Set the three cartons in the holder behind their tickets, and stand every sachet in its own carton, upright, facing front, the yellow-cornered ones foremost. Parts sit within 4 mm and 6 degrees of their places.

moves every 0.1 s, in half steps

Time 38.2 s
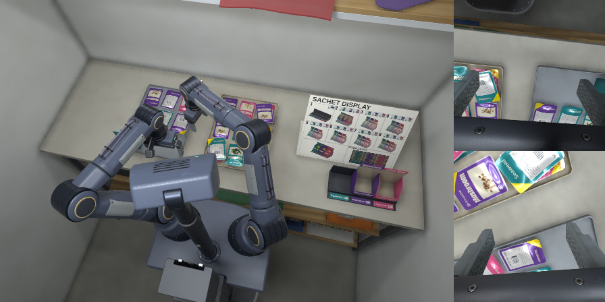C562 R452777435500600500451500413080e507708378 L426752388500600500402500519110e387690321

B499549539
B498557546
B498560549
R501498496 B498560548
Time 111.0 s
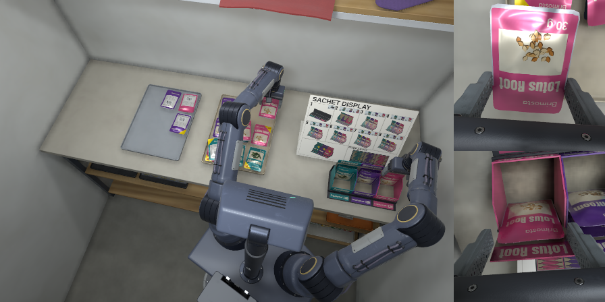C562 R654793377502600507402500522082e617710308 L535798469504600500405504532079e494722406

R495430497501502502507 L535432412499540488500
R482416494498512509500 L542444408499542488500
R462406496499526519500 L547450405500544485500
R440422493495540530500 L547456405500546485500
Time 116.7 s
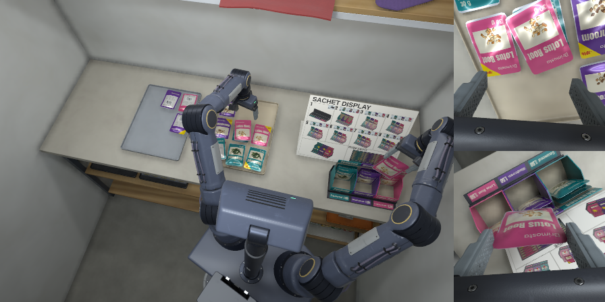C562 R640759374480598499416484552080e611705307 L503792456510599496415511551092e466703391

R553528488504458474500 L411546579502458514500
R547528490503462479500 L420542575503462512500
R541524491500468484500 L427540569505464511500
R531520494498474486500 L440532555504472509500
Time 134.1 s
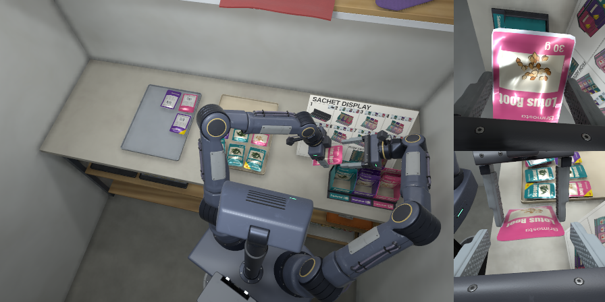C562 R592761387417553517520500598090e612706308 L582771389552585490520500598079e478697384

R476512504
R484508500500500500488
hold
hold
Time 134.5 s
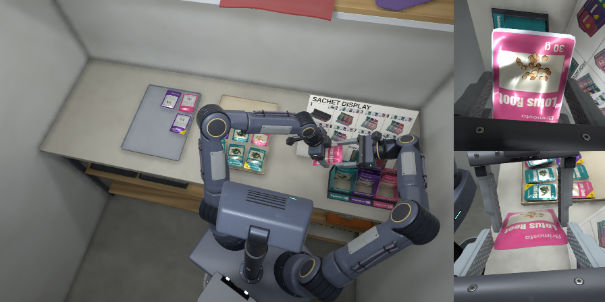C562 R589763388417553517520500598079e611706309 L582771389552585489520500598079e478697384

hold
L498498499500500500513
hold
hold
hold
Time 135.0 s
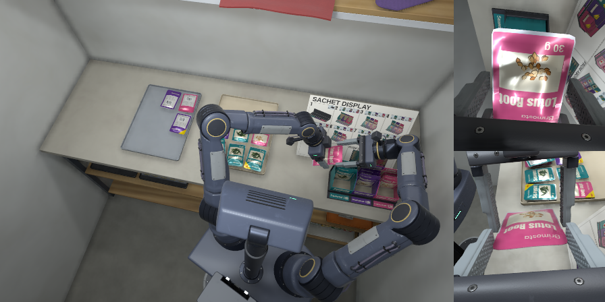C562 R589763387417553517520500598079e611706309 L582770389551585489520500598092e478697384

L499500498
hold
R502496499 L496494499
R519484495 L482472503
R542472487503498495500 L463456508499496502500
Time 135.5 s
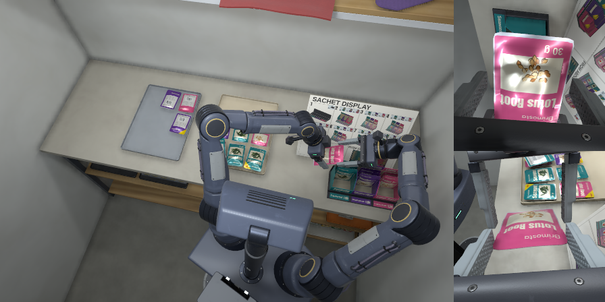C562 R591762387417553517520500598079e611706308 L581768389551585489520500598092e476696383

R561466480510490483500 L436474525492482508500
R573466477519482468500 L412504544486466516500
R574472474524472458500 L399534555481456522500
R571478473527464454500 L396548560479450524500
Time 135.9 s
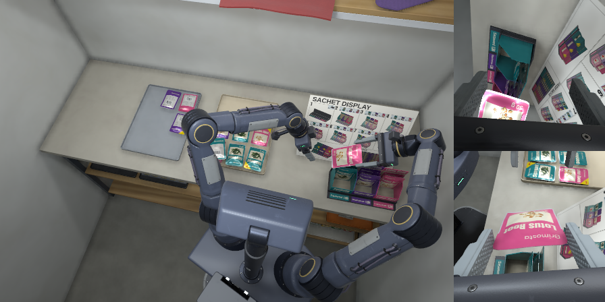C562 R606755383427567514506485599079e611704306 L564768397545589492498510599092e467693377

R571486473529456451500 L393556563478444526500
R568492476525452452500 L396556562482444525500
R568498476521450453500 L396558562484444525500
R568504476519448456500 L395558565486442524500
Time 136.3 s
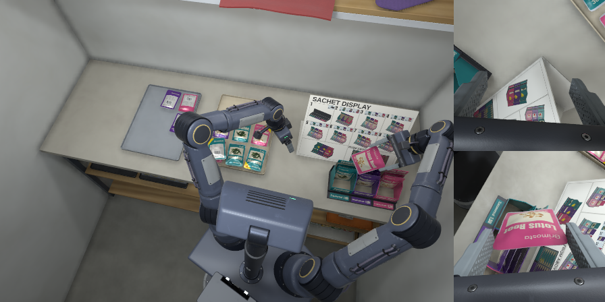C562 R621753378450587508465472590079e610703306 L542780411531595494455520587092e464693375

R568512476518444458500 L395556565490442523500
R569518478515442461500 L397554564492442523500
R571524477509440463500 L395556565494440524500e498516525
R571528479505440464500 L399556564496442524500
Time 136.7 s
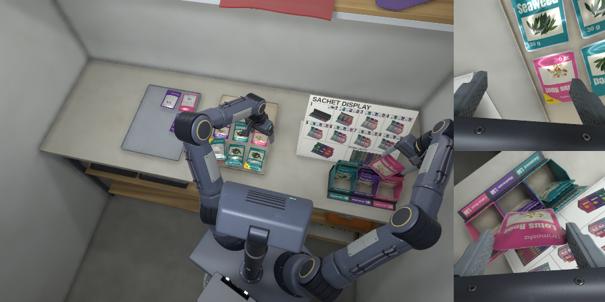C562 R636757373475597502425480563079e610703305 L520793425516599497420515558092e463695379

R565534481504442468500 L405550562499444521500
R559536480501446473500 L413544556501450518500
R547532483499456480500 L431534543502460516500
R534524489498468486500 L450524532501470512500
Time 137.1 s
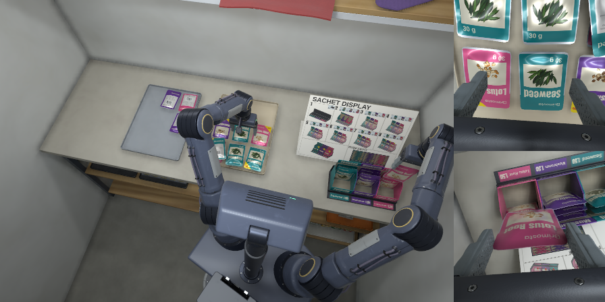C562 R649764370495600497404496528079e611703304 L501803438503600499403503524092e464699384

R519514493500484492500 L473512515502484506500
hold
R499498498499500498500 L499498498
hold
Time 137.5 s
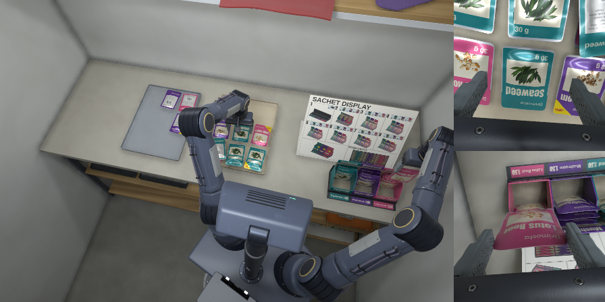C562 R652766369499600497402500521079e611704304 L498804440500600500401500517092e465699385

R498498499
hold
hold
hold
L501498498
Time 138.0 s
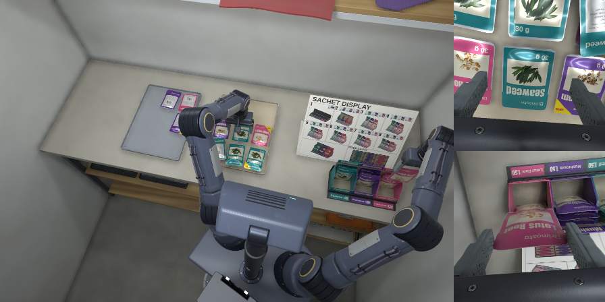C562 R652766369499600497402500521079e611703304 L498804440500600500402500517092e465699386

hold
hold
hold
R500516500 L503520520500500500493
R500534500502500499500 L509542541
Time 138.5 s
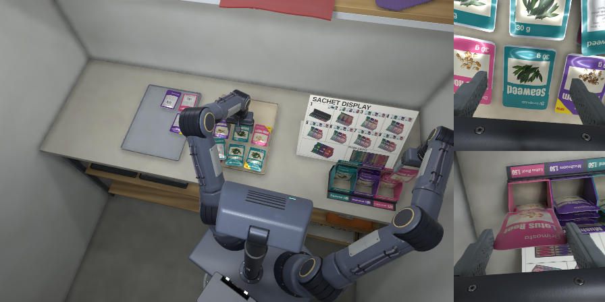C562 R652767369500600497402500521079e611704304 L499806441500600500402500517092e466701387

R501550502502500501500 L509558541
R500558500 L505558526
R502570499501500504500 L501552512
R502572501502500506500 L501538502
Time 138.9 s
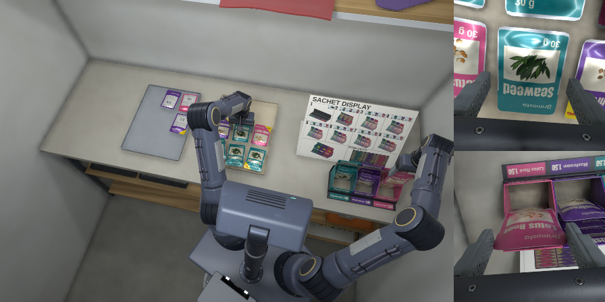C562 R652781370498600498402498521079e614706305 L500818448500600500402500517085e469709397

R502570501502500506500 L499526498
R500558500501500504500e523526508 L499516498
R500546500 L499510498
R500534500 L499504498500500500489
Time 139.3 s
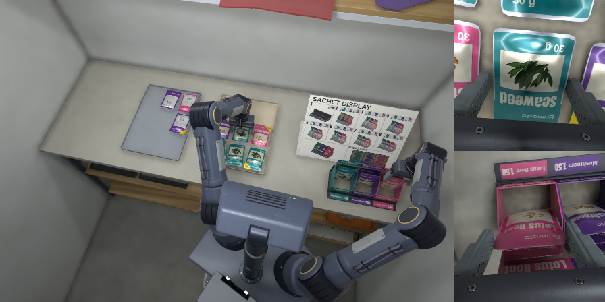C562 R652794371495600498402495521079e618711307 L500823448500600500402500517085e470711399

R498524501501500496500
R498514499500500494500
R496510499498500494500
R498508499498500494500
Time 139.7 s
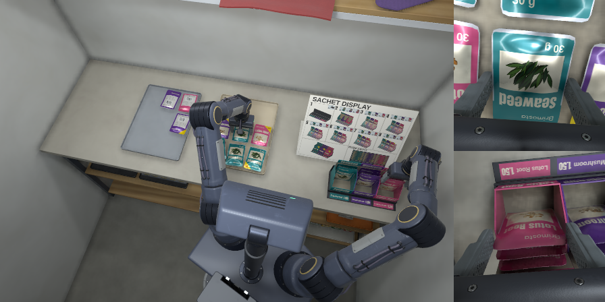C562 R652798371498600498402498521079e618711308 L500823448500600500402500517079e470711399

hold
hold
hold
R499500498500500500503 L499476498
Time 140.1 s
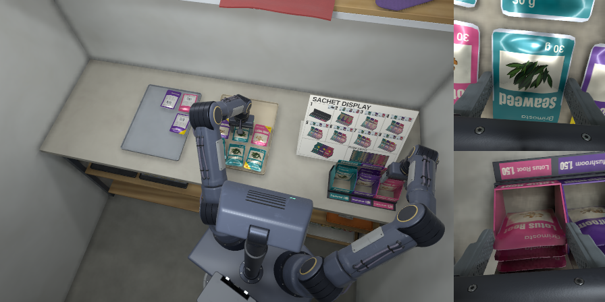C562 R652799371499600497402500521079e617711308 L500823448500600500402500517079e470711399

L501450498502502499500
R499498498 L504424493501504498500
R499494498 L513410486499508496500
R499478498 L534406471496520493500
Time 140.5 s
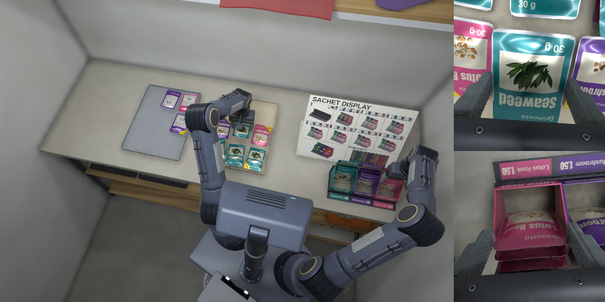C562 R652798371499600497402500521082e617711308 L501809447502600500402502520079e468704392

R499460498 L554414455497534488500
R497440497501502502500 L571424440498544484500
R489430497499508504507 L578438434499548482500
R463434499498526517500 L586450432501552481500
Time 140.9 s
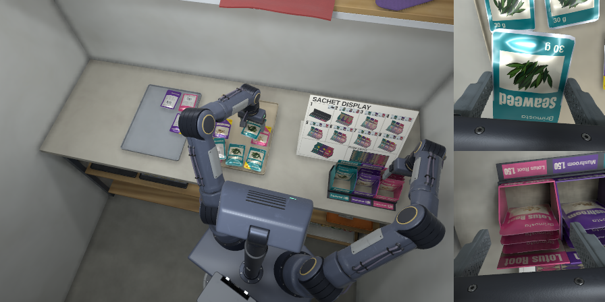C562 R651787371498600497403499524089e615708306 L516793436512599497413512548079e465698383

R435442503497546530500 L591456429503554479500e493492487
R420454504493560537500 L593460430505552478500
R415458508490564540500 L591464431507552478500
R414462512486564543500 L597466429508552477500
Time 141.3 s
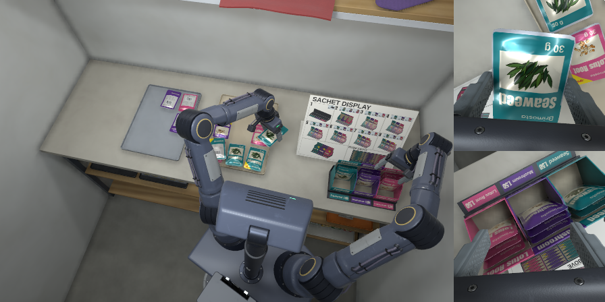C562 R636777372473596499423479560089e613706306 L536784421525597493441520578079e464696380

R415462516484564543500 L597466427510550477500
R418464519481562544500 L595468430512548476500
R419462521477560547500 L596470431514548476500
R422464525473556548500 L594472434517546477500
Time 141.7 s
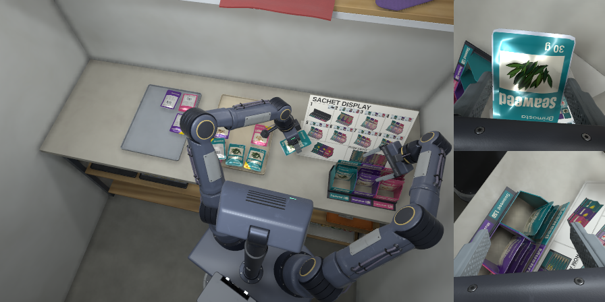C562 R618768376444583506467471590089e613706306 L557777406538592490478519596079e468696381

R425462528471552547500 L592472434519544478500
R427462529469548547500 L589472437520542480500
R435464527470542545500 L578476444518536483500
R446468524475534538500 L566480454514528484500
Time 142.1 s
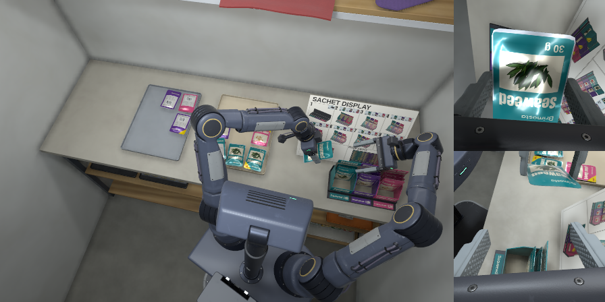C562 R603761383422562513509489599089e613706307 L576772393548587490510506599079e475697384

R461476518482522527500 L547486467512520489500
R478486510489512515500 L524492481507510494500
hold
R498498499501500502500
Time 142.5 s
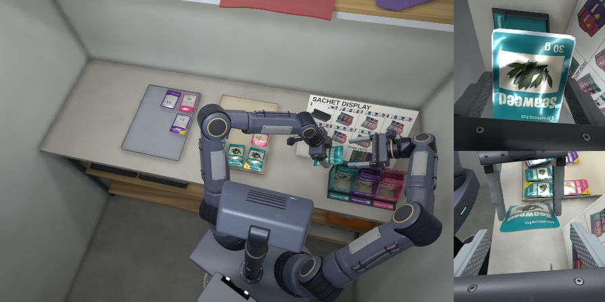C562 R598758386417553517520500598089e613706308 L583770389551585490520500598079e478697384

hold
L498498499
hold
L496498499
hold
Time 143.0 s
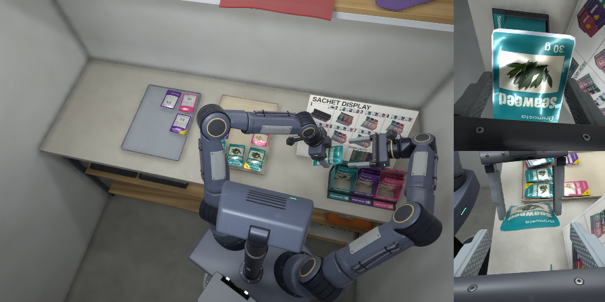C562 R598758386416552517520500598089e613707308 L582770389551585490519500598079e478697384

hold
hold
R482510501
R464520505
R460520506
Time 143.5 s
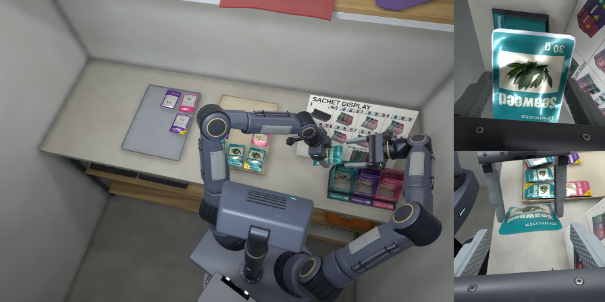C562 R594760386416552517520500598089e612706308 L582770389551585490520500598079e478697384

R468516504
R478512502
R486506502499500498488
R492502500
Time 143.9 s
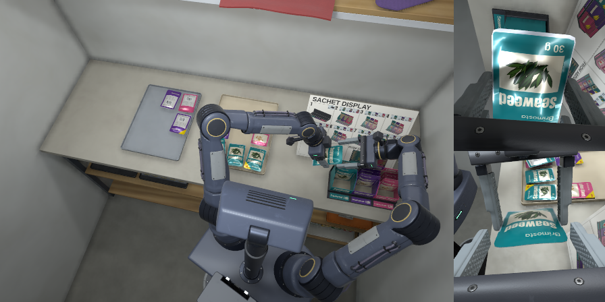C562 R590763387416552517520500598089e611706309 L582770389551585490519500598079e478697384

R496500499
hold
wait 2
L498498499500500500513
hold
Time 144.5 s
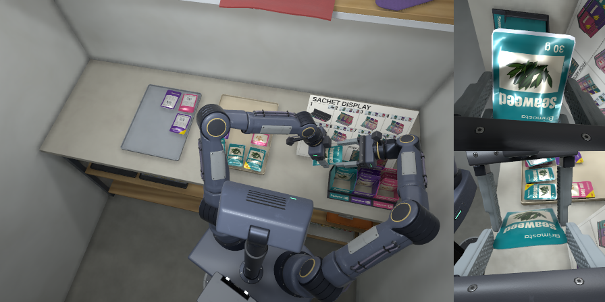C562 R589763387417553517520500598079e611706309 L582770389551585490520500598079e478697384

hold
hold
R501498498 L496496499
R513490495 L484474502
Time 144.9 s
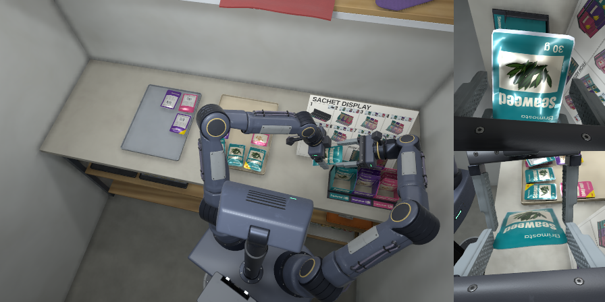C562 R589763387417553517520500598079e611706309 L582770389551585490520500598092e478697384

R527482491502500499500 L465454509
R540478485505496495500 L436464531495490505500
R551480481509492487500 L411488554488480511500
R556488475515486478500 L400512570486474516500e456500489
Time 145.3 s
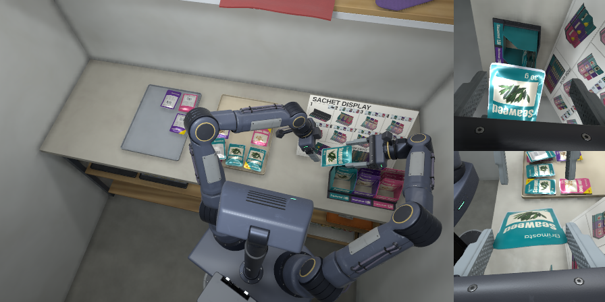C562 R598759385419556516517496598079e612706307 L569764396549587490512505599092e468694379

R558496468519480470500 L399526574484472519500
R561500465520474466500 L399532578486468518500
R563502463521470463500 L397534581487466520500
R561502463520468466500 L400536578489468520500
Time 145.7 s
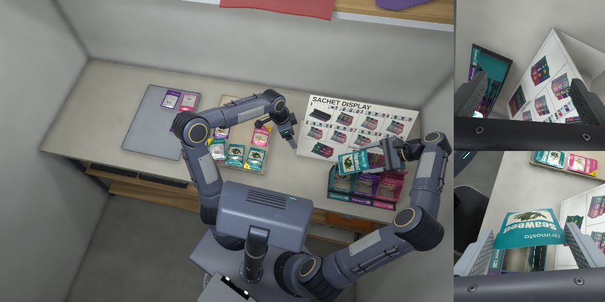C562 R611759378432572512496479598079e612704304 L548770412539592490488516598092e461695377

R563504463520466466500 L401540580491466519500
R563504465518466466500 L403542579491466519500
R563504465516464467500 L401542580491466519500
R559502466514464467500 L405538579494466518500
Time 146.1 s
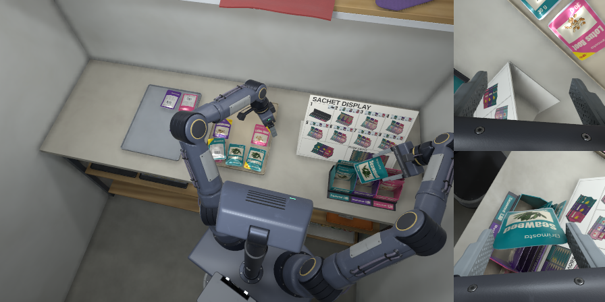C562 R625760371448585508465471589079e611703301 L527779430529595491462520590092e460697381

R563502465514460467500 L403540581496464518500
R563502465511460470500 L405540579496464518500
R563502465509460471500 L405542581496464518500
R565502464507458471500 L404542583498464517500e497536544
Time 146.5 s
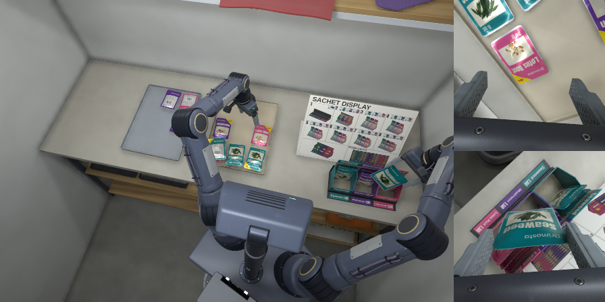C562 R639761364467594503435475572079e611702298 L507788447518598494437516576092e459702387

R564502467505456472500 L405540581500464516500e495540545
R562500467503458472500 L405540581500464516500
R560500468504460474500 L407540580502464514500
R553500472501466479500 L411538577504464514500
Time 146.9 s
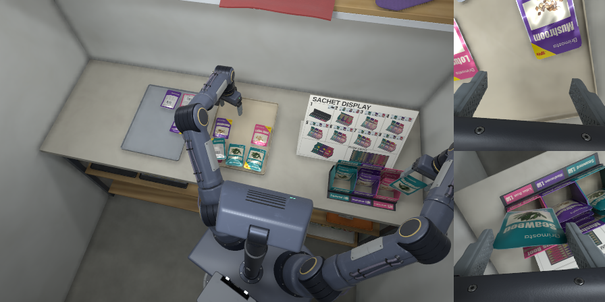C562 R652761357487599499412488547079e611701296 L486797465508600497418509556092e459711397

R545498476499470482500 L415536572504466514500
R535498483498476486500 L433530559504474509500
R527500485499482488500 L450522544504480507500
R516500490498490492500 L471512524503488505500
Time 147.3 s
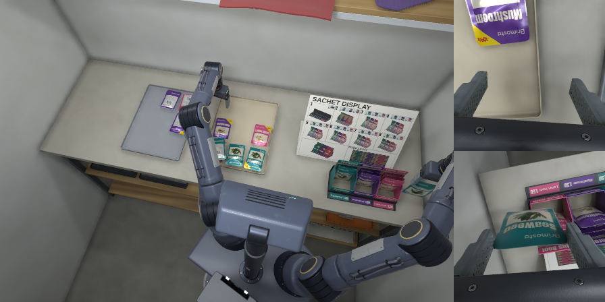C562 R661761353498600497404499530079e611700294 L471804479501600499407501538092e459721405

hold
hold
hold
hold
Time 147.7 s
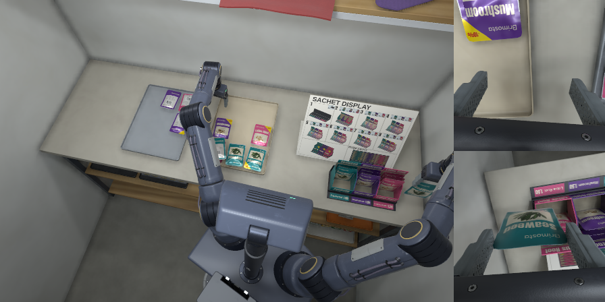C562 R661761353499600496404500528079e611700295 L470804480500600500407500536092e460722405

hold
L504496499
hold
L501498498
hold
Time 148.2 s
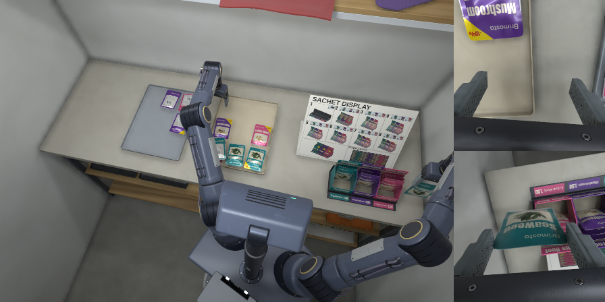C562 R661761353499600496404500528079e611700295 L470804480500600500407500536092e460722405

hold
B500501500
B498507502
B494519504
B490533507
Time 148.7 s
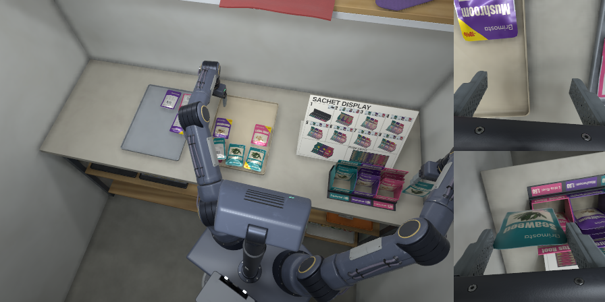C562 R659762355499600496404500528079e608700296 L467804480499600500407499536092e456722406

B487544510
B485552512
B483557512
B483557512
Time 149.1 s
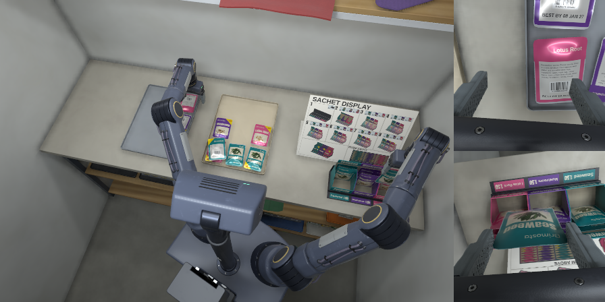C562 R634761367499600496403500525079e586700306 L438804486500600500405500532092e431722411

B483555512
B485548511
B488539509
B492527506
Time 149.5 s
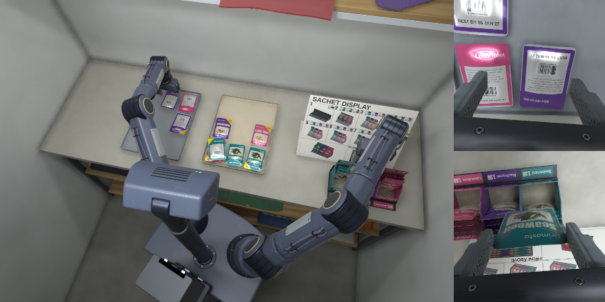C562 R610761377500600496402501521079e565700315 L411804490500600500404500529092e406722415

B497512503
hold
hold
hold
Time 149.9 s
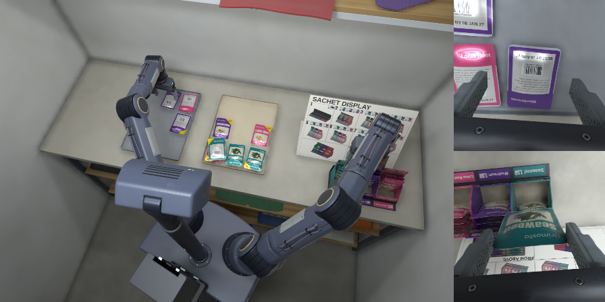C562 R608762379499600496402500521079e562701317 L408804491500600500404500529092e403722416

hold
R496516501 L502520520500500500493
R498536502502500500500 L508542541
R499544504 L508560541
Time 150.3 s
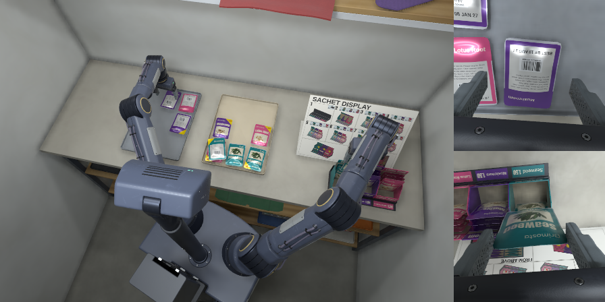C562 R607765379500600497402501521079e562701317 L408809495500600500404500529092e404729420

R498540502 L503560526
R498546498 L500550510502500500500
R498560498500500498500 L500540502
R500570500499502496500 L500526498
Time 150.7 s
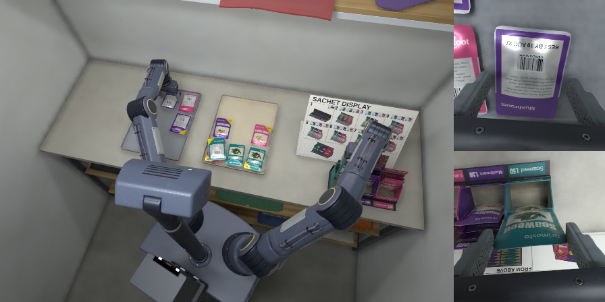C562 R607776380500600497402501521079e564702318 L408820499500600500404500529085e406738424

R500576500501500494500 L500518498
R500570500501500494500 L500508498
R498562500499500496500 L500502498500500500489
R498544502 L500500498
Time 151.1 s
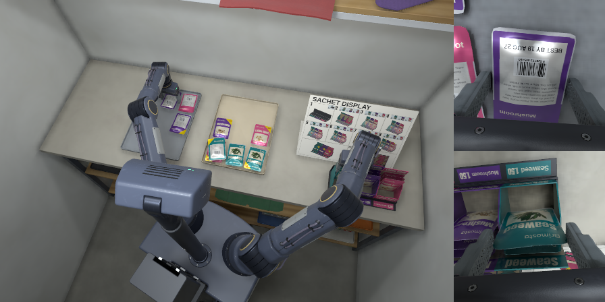C562 R607791381504600496402505521079e566705320 L409823499500600500404500529085e406739425

R500532500
R502522498502500502500
R502516498503500506500
R502512500501500506500
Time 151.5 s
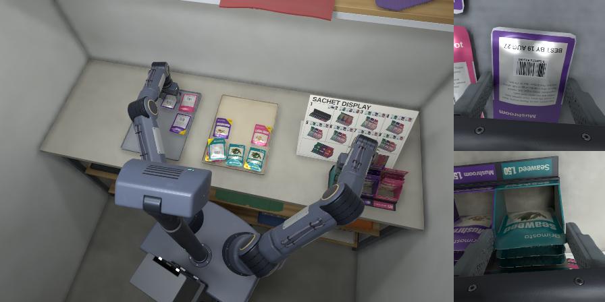C562 R607797381502600497402503521079e568707321 L409823499500600500404500529079e406739425

R504508497501500504500
R502504498
R500500498500500502500
hold
